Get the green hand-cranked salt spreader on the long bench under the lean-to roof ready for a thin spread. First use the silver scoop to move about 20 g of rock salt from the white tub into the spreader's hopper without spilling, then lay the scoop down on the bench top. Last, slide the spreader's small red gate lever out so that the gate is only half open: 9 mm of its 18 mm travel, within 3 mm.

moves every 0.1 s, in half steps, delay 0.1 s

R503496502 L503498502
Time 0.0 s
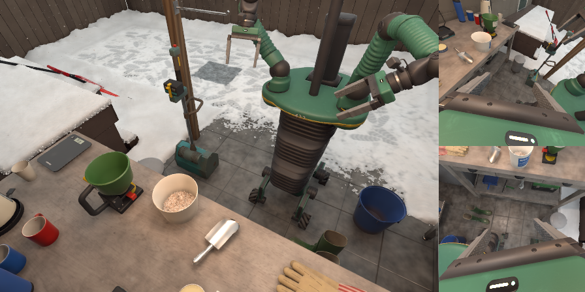C545 R511630503484591462402490516110e525610594 L588627421424562520524497597110e647589485

R502494501 L503494502
R502484501e500486500 L502482501e500486500
R502470501e499470502 L502468501e500470500
R503456502e500458500 L503456502e500458500
R503446502e501454498 L503448502e500456500
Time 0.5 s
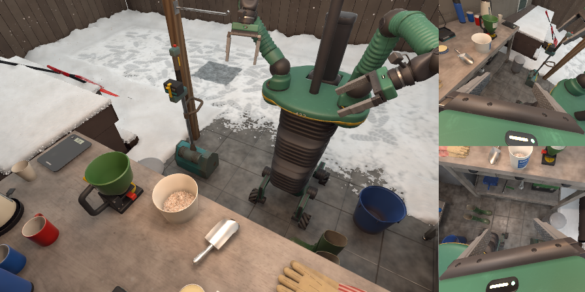C545 R510625503484591462402490516110e525607593 L588623421424562520524497597110e647586485

R503442502e501452496 L502444501e500456500
R502448501e499454497 L502448501e500456500
R502452501e501456498 L502452501e500456500
R503454502e500456500 L503454502e500458500
R503454502e500458500 L503454502e500458500
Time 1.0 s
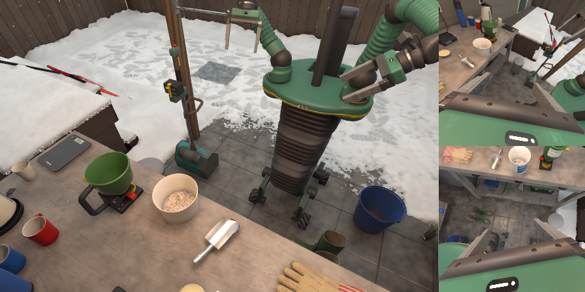C545 R510612503484591462402490516110e525595593 L588610421424562520524497597110e647574485

R503456502e499458502 L503456502e500458500
R502456501e500458500 L502456501e500456500
R502456501e499458502 L502456501e500456500
R503456502e499458502 L503456502e500456500
R503458502e501458503 L503458502e500456500
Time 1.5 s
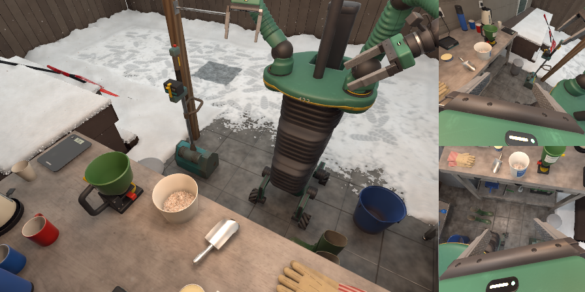C545 R510601503484591462402490516110e525584593 L588599421424562520524497597110e647563485

R503464502e499460504 L503464502e500456500
R503476502e499474504 L503478502e500470500
hold
L502496501
hold
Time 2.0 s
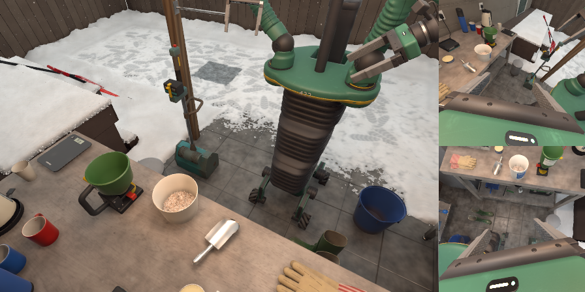C545 R511595503484591462402490516110e525576594 L588593421424562520524497597110e647554485

hold
hold
hold
B502493500
B507479500
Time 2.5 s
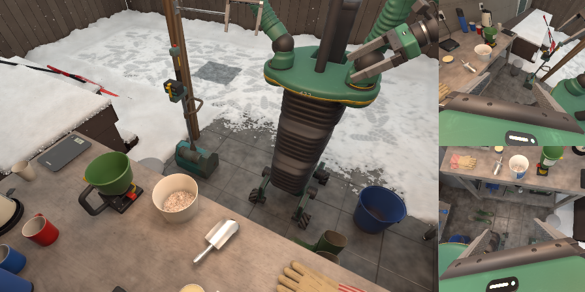C545 R511595503484591462402490516110e525576594 L588593421424562520524497597110e647555485

B511465500
B515454500
B516449500
B516449500
B515455500
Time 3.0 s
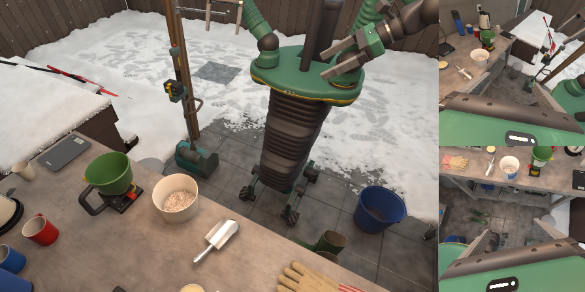C545 R487595509484591462402490516110e505577600 L565593427424562520524497597110e627554491

B512466500
R523492491 B507480500
B503494500
B507501500
B515502500
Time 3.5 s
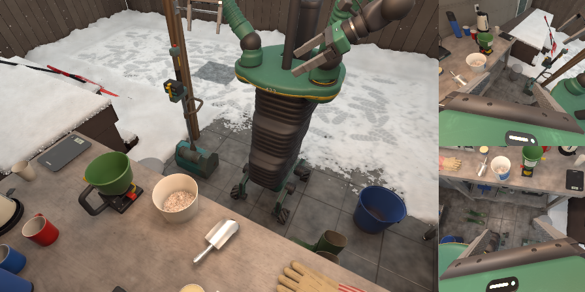C545 R473596513485591462402491516110e489575603 L550593431425563520524497597110e611555494

B525500500
B534499500
B543498500
B550499500
B556499500
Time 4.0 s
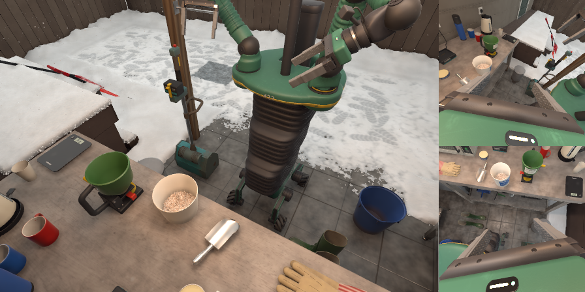C545 R465595497484591462402490516110e481576590 L543593415424562520524497597110e603555481

B561500500
B564501500
B566501500
B568500500
B568500499
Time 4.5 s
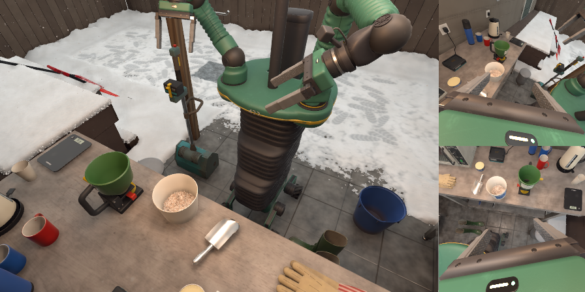C545 R446595468484591462402490516110e462576562 L523593386424562520524497597110e585555453

B566500499
B562500500
B558500500
B553500500
B547500500
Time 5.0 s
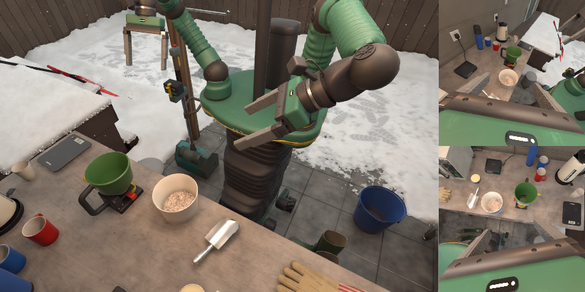C545 R427595439484591462402490516110e443576532 L504593357425562521524497597110e565555423

B539500500
B530500500
B521500500
B512500500
hold
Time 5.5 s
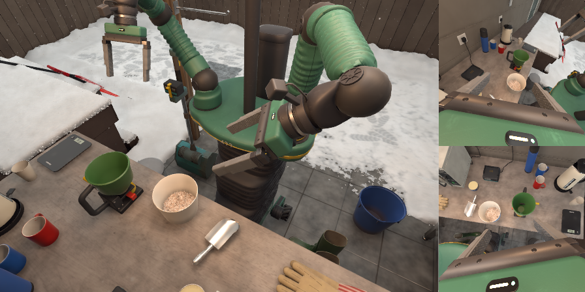C545 R417595424484591463402490516110e432576516 L494593342425562521524497597110e555554407

hold
hold
hold
hold
R509510487502492501500
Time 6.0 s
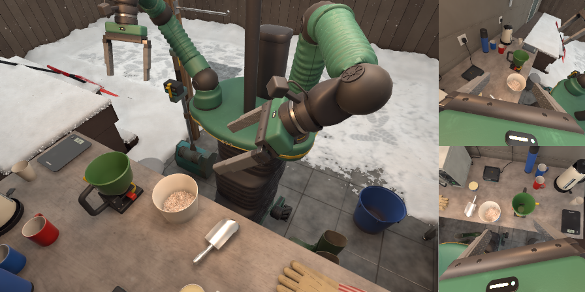C545 R417595424484591462402490516110e432576515 L495593342424562520524497597110e554555406

R520522477502480504500
R534538460506466506500
R544552445506454509500
R550562435506448509500
R550564432506446509500e463506451
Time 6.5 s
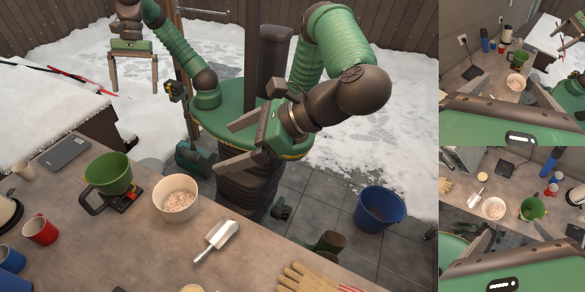C545 R426607413491592463403484484110e424578507 L495593342424562520524497597110e554555406

R551562433506444509500e466502442
R552562436506444509500
R552562436506446509500
R550562435506446509500
R550564435506446509500
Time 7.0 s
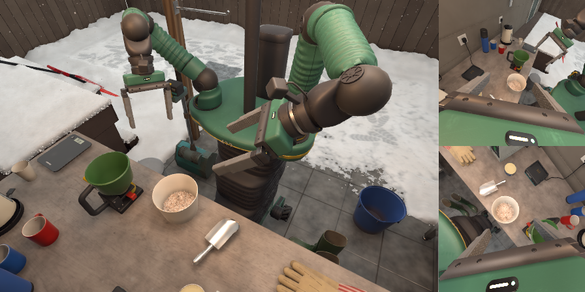C545 R438624395501595468424480438110e416579489 L495593342424562520524497597110e554554406

R549564437506446509500
R547564435506446509500
R547564435506446509500
R549566437506446509500
R549568437506446509500
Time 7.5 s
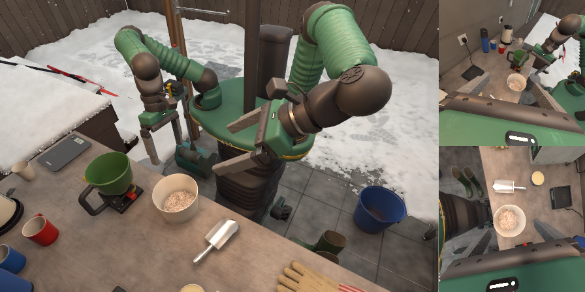C545 R450640380507597476459481411110e412582469 L495593342424562520524497597110e554554406

R547568435506446509500
R546570434506446509471
R545572436506446509500
R546574437505444511460
R545574436505446511462
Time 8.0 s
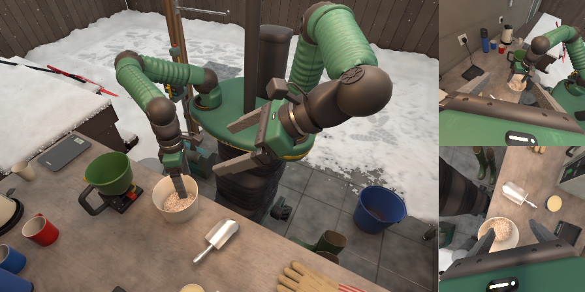C545 R462660363508599487509487401082e415592441 L495593342424562520524497597110e554554406

R545576436506446509472
R544578438506446509500
R542578437504446508500
R541576438504448508500
R537570443504452508500
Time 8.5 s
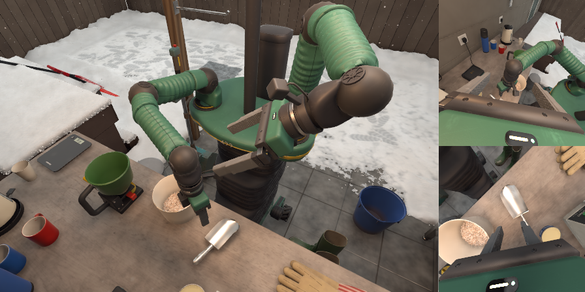C545 R474680346504600497555495417046e429607417 L495593342424562520524497597110e554554406

R528552458503464507500
R515532477501478506500
R505514489498488503500
hold
R499498502
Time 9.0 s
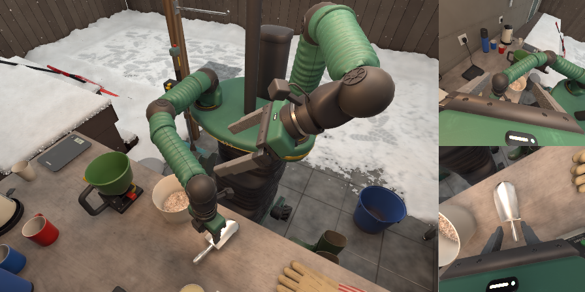C545 R479691337500600500574500433046e443617406 L495593342424562520524497597110e554554406

hold
R499498502500500500500
hold
hold
R496510499
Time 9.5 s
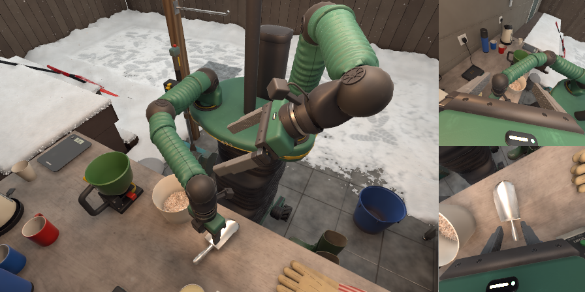C545 R479691337500600500574500433046e443617406 L495593342424562520524497597110e554554406

R492524494500500500495
R486542488
R484552485500498500496
R486554486
R488550490497498501496
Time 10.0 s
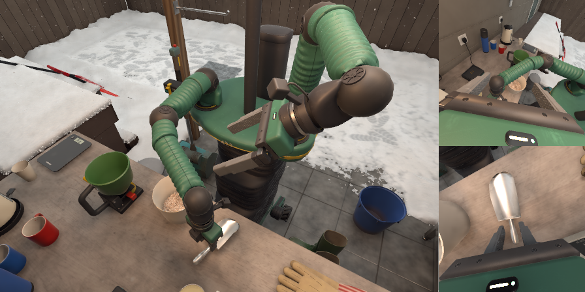C545 R476701334500600501575501433037e444622405 L495593342424562520524497597110e554554406

R490540493497500501500
R492532497497500501496
R498526499
R499522502500500500500
R499516502
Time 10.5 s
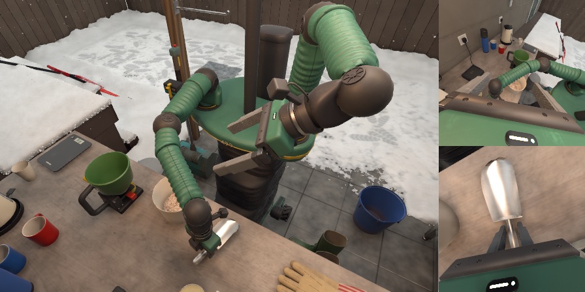C545 R475711332500600500575500434029e446628404 L495593342424562520524497597110e554554406

R499512502
hold
hold
R498496503500500500471
hold
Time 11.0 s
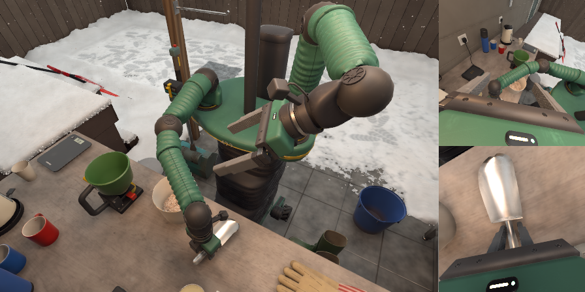C545 R474714332500600500575500434029e447630403 L495593342424562520524497597110e554554406

hold
hold
hold
hold
hold
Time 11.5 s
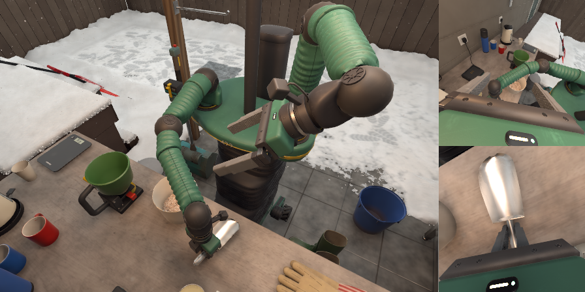C545 R474714332500600501575500434018e447630403 L495593342424562520524497597110e554554406

hold
R499494504
hold
R499494504
hold
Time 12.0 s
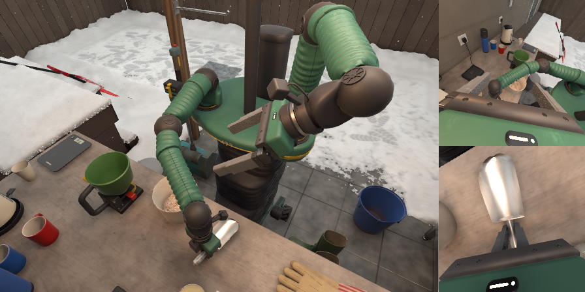C545 R474714332500600500575501434018e446630403 L495593342424562520524497597110e554554406

hold
R499482504498502499500
R501466503498506499500
R501454503500514500500
R501450503502524501500
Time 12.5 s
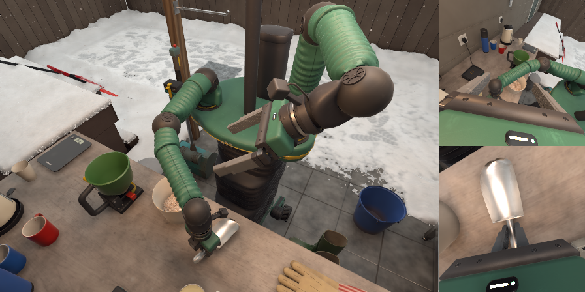C545 R474710332500600500573500431018e445628404 L495593342424562520524497597110e554554406

R503458502500540500500
R503472502500554500500
R505486503500560500500
R509492504500562500500
R513496506500562500500
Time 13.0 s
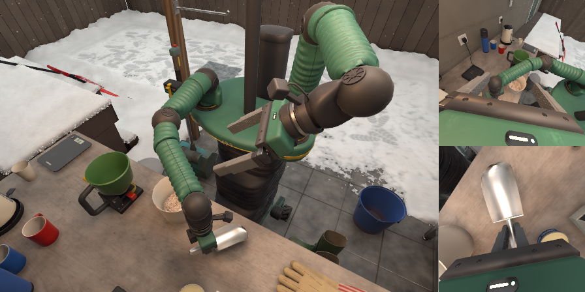C545 R476703332500600500532500405018e446623404 L495593342424562520524497597110e554554406

R514498507500562500500
R517500507500562500500
R522506507500562500500
R520518506498552499500
R516528505498540499500
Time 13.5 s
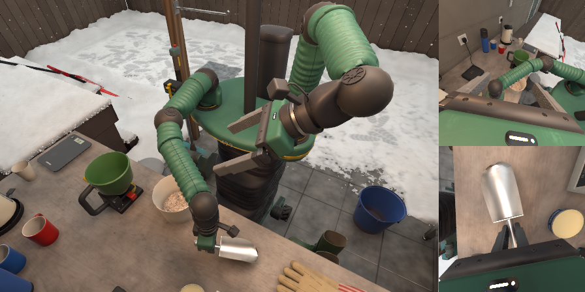C545 R480704333499600500482500402018e448623403 L495593342424562520524497597110e554554406

R509536504501526498500
R505538503501512498500
R499528504500504500500
R498514503
hold
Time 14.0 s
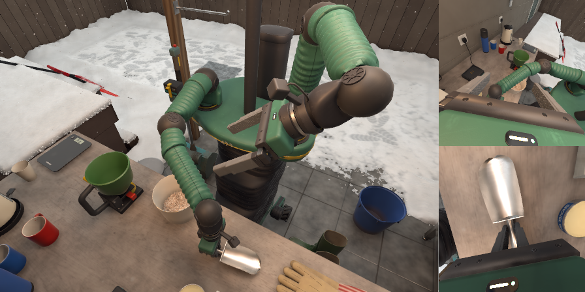C545 R482713333500600501466501406018e450627402 L495593342424562520524497597110e554554406

R501498503499500502518
hold
hold
hold
R499496504499500497500
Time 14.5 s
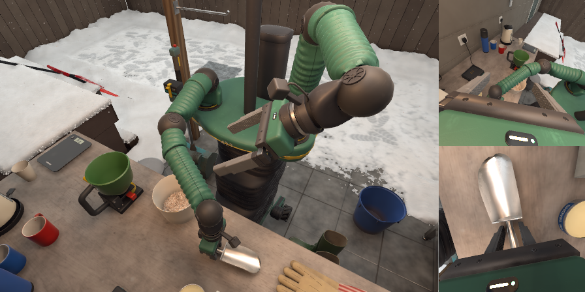C545 R482714333499600500466500406036e450627402 L495593342424562520524497597110e554554406

R501494503497500491500
R501490503492500483503
R499484502490500472500
R498478503486500462500
R499476504484500458500
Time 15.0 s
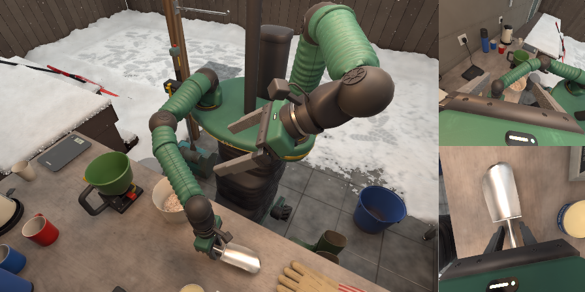C545 R482711333518598493466500406039e438628407 L495593342424562520524497597110e554554406

R501476503485500457503
R502474501485500457500
R502474501485500457500
R501474503484500458500
R501474503484500458500
